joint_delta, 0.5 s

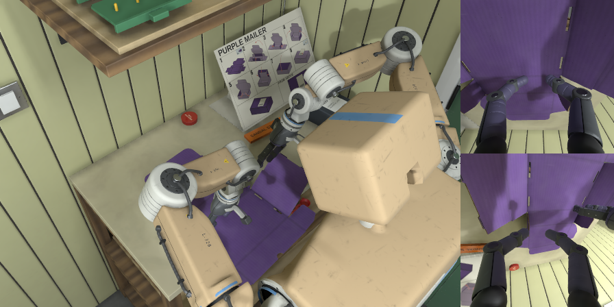R joints 119 35 -107 119 -59 8 82, 401 -149 156, 22 31 -93, -12 95 29, 27, tips 0 -22 146, 0 21 146. L joints 107 -6 -108 95 -71 0 104, 390 34 62, 23 0 -97, -6 100 -1, 29, tips 0 22 146, 0 -23 147. Torso joints 482. Base. Camera -123 451 1053, 50 -45 -74, -67 -75 0

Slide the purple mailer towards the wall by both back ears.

R444361427378494383482499i500501501 L547659471593564442425499i500501499 B500500500
